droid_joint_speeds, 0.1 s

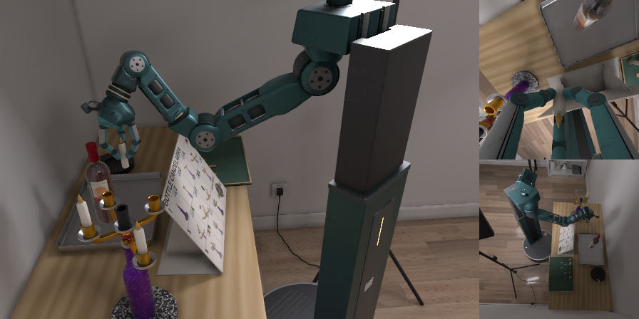R joints -49 55 93 27 -112 160, 390 429 354, -1 3 -100, -5 -100 -3, 13, tips 0 -15 152, 13 7 152, -14 8 152. Torso joints 649. Base. Camera -511 856 901, 61 -59 -52, -70 -71 -2

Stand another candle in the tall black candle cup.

[-0.53, 0.22, -0.19, -0.15, -0.01, 0.19, 1.00, 0.000, 0.000, 0.000, 0.000, 0.000, 0.000, 0.000, 0.000, 0.000, 0.000, 0.000, 0.000, 0.00]
